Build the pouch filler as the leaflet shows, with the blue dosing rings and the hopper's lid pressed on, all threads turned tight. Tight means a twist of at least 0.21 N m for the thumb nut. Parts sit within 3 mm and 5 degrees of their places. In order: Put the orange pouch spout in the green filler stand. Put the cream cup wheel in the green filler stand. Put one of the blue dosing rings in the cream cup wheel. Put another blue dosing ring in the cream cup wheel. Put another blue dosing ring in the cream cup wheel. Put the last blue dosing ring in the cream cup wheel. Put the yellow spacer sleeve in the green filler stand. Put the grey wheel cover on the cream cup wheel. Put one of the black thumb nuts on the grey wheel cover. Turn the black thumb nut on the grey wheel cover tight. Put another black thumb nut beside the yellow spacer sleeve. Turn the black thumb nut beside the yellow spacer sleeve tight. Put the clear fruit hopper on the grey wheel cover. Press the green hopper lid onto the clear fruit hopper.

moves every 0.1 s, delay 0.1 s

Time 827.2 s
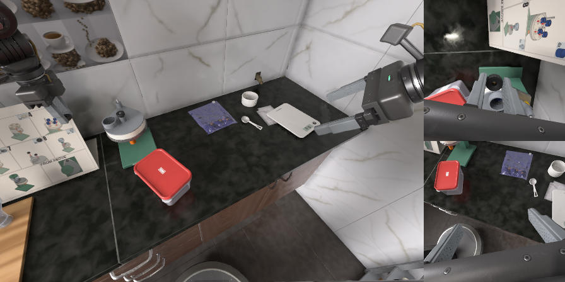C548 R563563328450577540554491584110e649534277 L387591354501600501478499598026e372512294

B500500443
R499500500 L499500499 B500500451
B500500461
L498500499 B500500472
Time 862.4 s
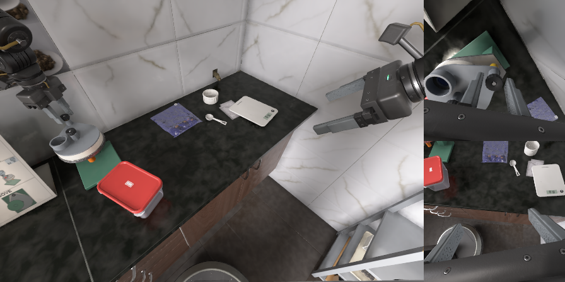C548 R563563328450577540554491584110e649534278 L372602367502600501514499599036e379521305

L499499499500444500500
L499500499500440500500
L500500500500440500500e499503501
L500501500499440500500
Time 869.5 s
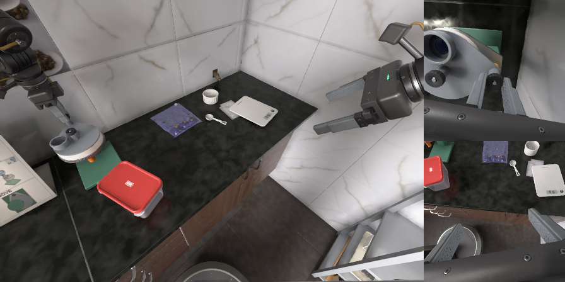C548 R563563328450577540554491584110e649534278 L372602367501600502452499588026e379520305

L500500501500522500500
L500500500500522500500
L500501501500521500500
L500501501500521500500e501502502
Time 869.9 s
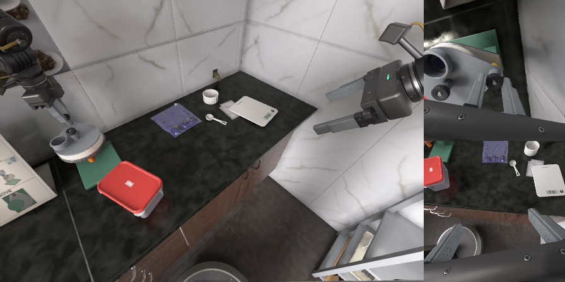C548 R563563328450577540554491584110e649534278 L372602367501600502480499598026e379521305

L500501501500522500500
L500500501500522500500
L500500501500521500500
L500500501500514500500
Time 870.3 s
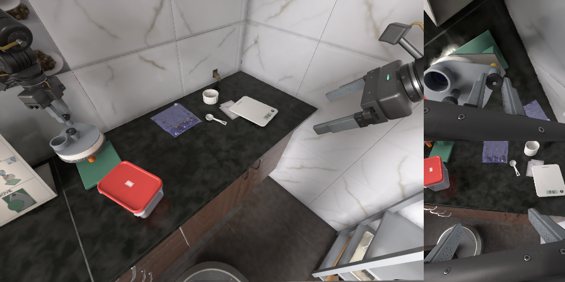C548 R562563328450577540554491584110e649534278 L372602367502600501508499600026e379521305

hold
hold
hold
L500500501500500500510
hold
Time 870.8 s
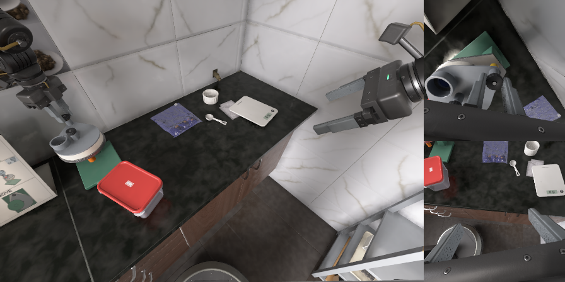C548 R563563328450577540554491584110e649534278 L372602367502600501517499598026e380520305

hold
hold
L500500500499487500500
L500500499500465500500
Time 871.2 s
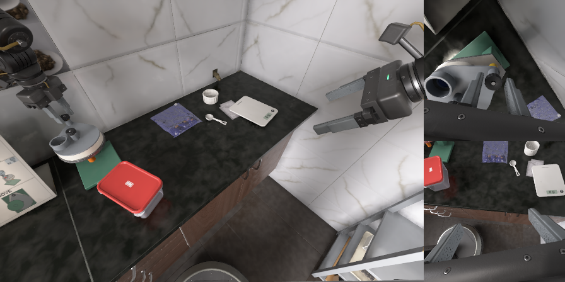C548 R563563328450577540554491584110e649534278 L372602367502600501517499599036e380520305

L500500500500447500500
L499500500500439500500
L499501500500438500500
L500500500500438500500e498504500
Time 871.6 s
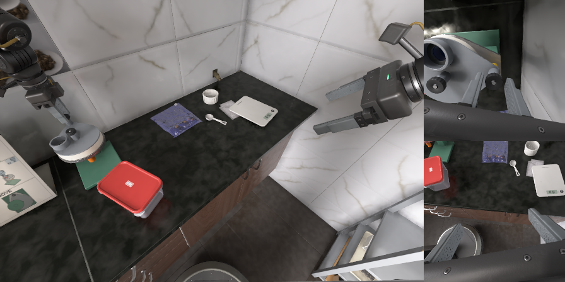C548 R563563328450577540554491584110e649534278 L372602367501600502452499588036e378523306

L500500499500438500500e500499500
L500499500500439500500
L500500499500451500478e501501502
L500500500500471500500
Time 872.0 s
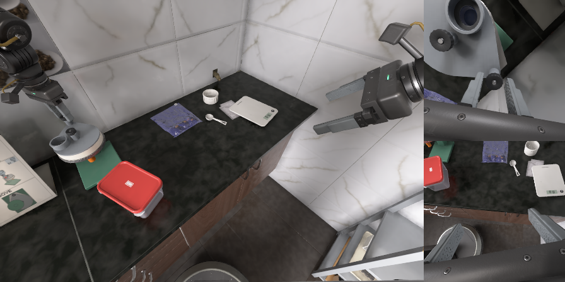C548 R563563328450577540554491584110e649534278 L372602368499600502404499526036e378525306

hold
hold
L500500500500500500500
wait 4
L500500500500509500500
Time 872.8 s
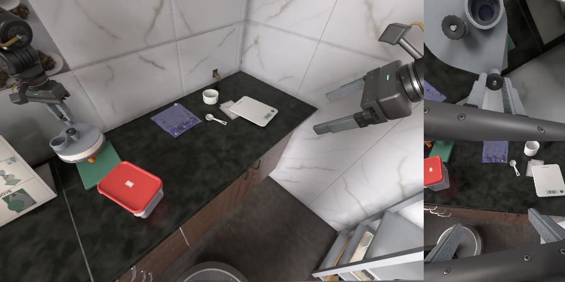C548 R563563328450577540554491584110e649534278 L372602367499600502401499510026e378525306

L500500499500519500500
L500500499500525500500
L500500499500525500500
L500500499500525500500e501493498
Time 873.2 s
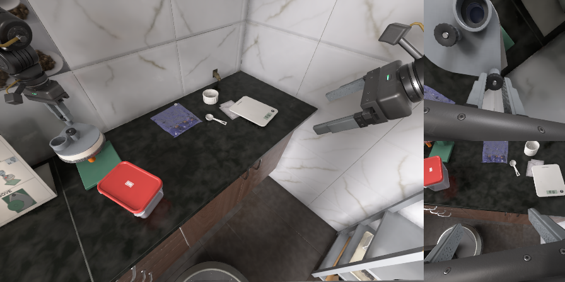C548 R563563328450577540554491584110e649534278 L372602367499600502404499529026e378524305

L500500499500525500500
L500500499500526500500
L500500499500526500500
L500500499500525500500
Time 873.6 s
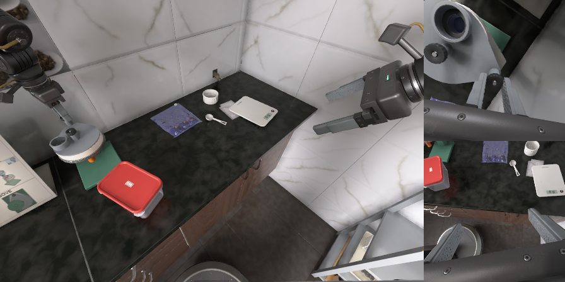C548 R562563328450577540554491584110e649534278 L372602367500600502419499559026e378522305

L500500500500525500500
L500500500500525500500
L500500500500526500500
L500500500500525500500
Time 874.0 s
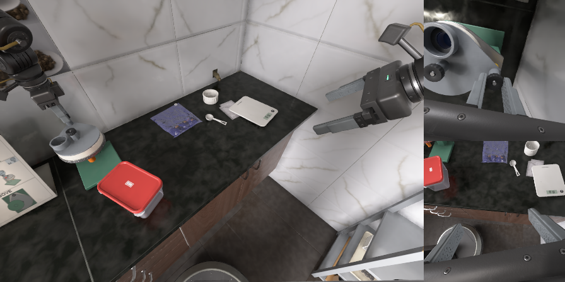C548 R563563328450577540554491584110e649534278 L372602367500600502443499582026e379521305

L500500499500525500500
L500500499500525500500e500501501
L500500499500526500500
L500500500499525500500e501504501
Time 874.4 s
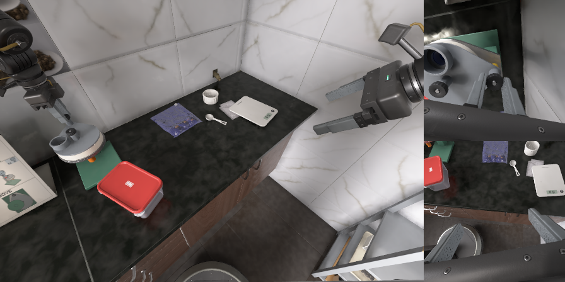C548 R563563328450577540554491584110e649534278 L372602367501600502473498596026e379520305

L500500500499525500500
L500500500500525500500
L500500500500525500500e501501501
L500500500500517500500
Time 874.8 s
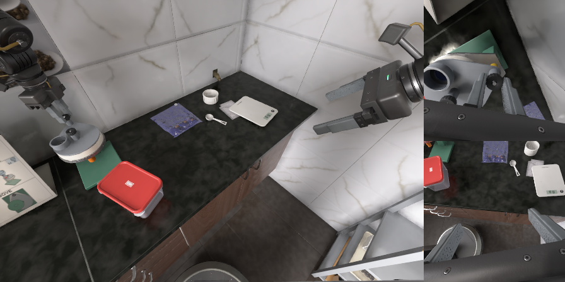C548 R563563328450577540554491584110e649534278 L372602367502600501505499600026e379521305

L500500500500494500500e500500500
hold
hold
L500500500
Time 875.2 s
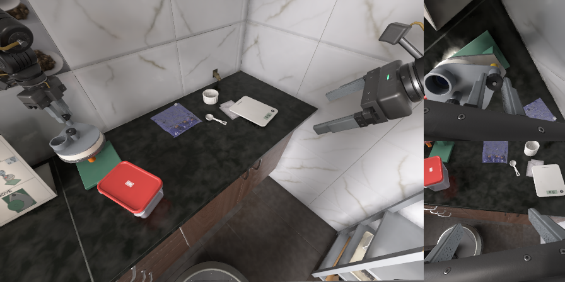C548 R563563328450577540554491584110e649534278 L372602367502600501509499600026e380521305

hold
L500500500500501500500
L500500500500506500500
L500500500500510500500e499503500
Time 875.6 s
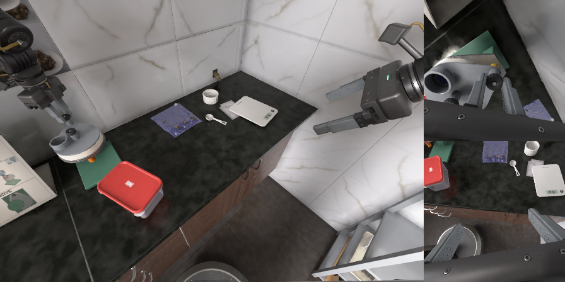C548 R563563328450577540554491584110e649534278 L372602367502600501510499599026e380521305

hold
hold
hold
L500500500500507500500
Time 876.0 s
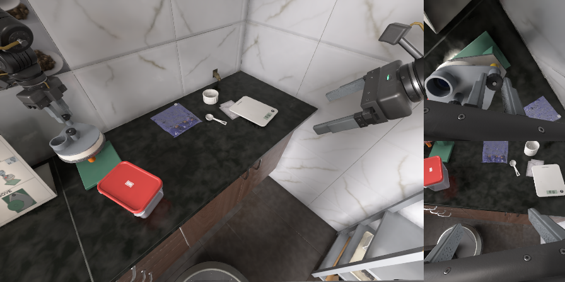C548 R563563328450577540554491584110e649534278 L372602367502600501517499599026e380521306

L500500500500511500500
L500500500501511500500
hold
hold
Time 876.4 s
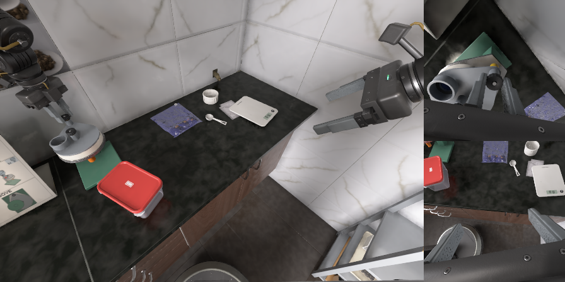C548 R563563328450577540554491584110e649534278 L372602367502600501526499596026e380521306

L500500500500501500500
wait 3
L500500500500500500510
hold
hold
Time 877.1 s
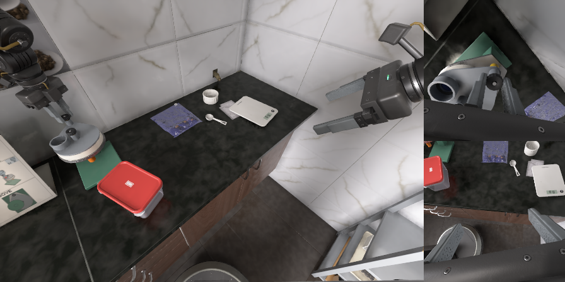C548 R563563328450577540554491584110e649534278 L372602367502600500527499596026e380521306

hold
L500500500500488500500
L500500500500467500500
L500500500500448500500
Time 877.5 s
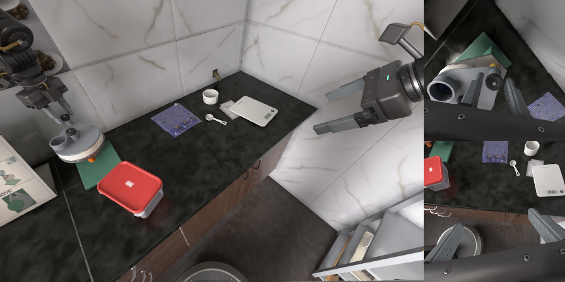C548 R563563328450577540554491584110e649534278 L372602367502600501523499597036e380521306

L499500500500439500500
L499500500500437500500
L500500500500437500500e497503498
L500500500500438500500e499498498
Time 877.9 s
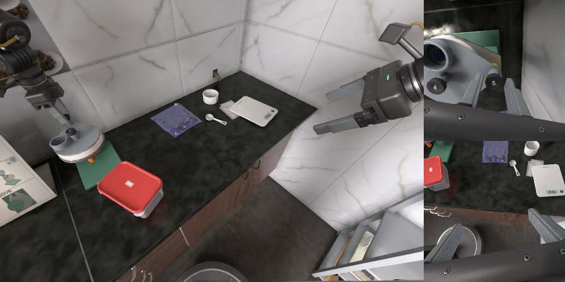C548 R563563328450577540554491584110e649534278 L372602367501600502452499588036e378525305

L500500499500438500500
L500499500500450500500e501501501
L500500500500471500500
L500500500
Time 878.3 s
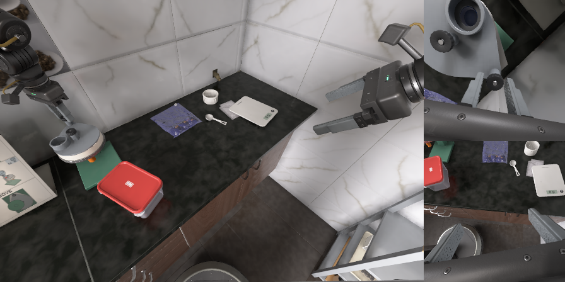C548 R562563328450577540554491584110e649534278 L372603367499600502404499529036e377526305

hold
L500500499500500500464
hold
hold
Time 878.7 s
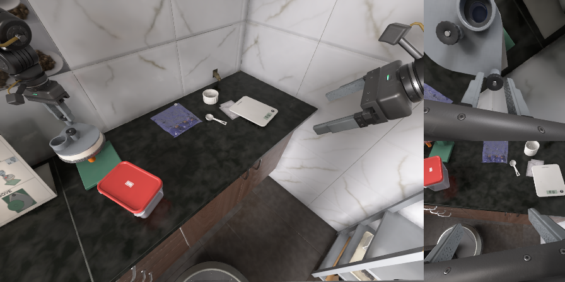C548 R563563328450577540554491584110e649534278 L372602367499600502402499520036e377525305

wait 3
L500500500
hold
hold
L500500500500507500500
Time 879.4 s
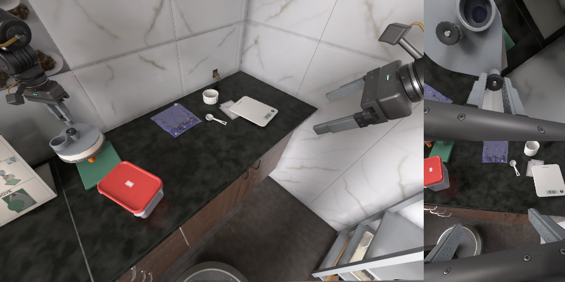C548 R563563328450577540554491584110e649534278 L372602367499600502402499520026e377525305

L500500500500514500500
L500500500500513500500
hold
hold
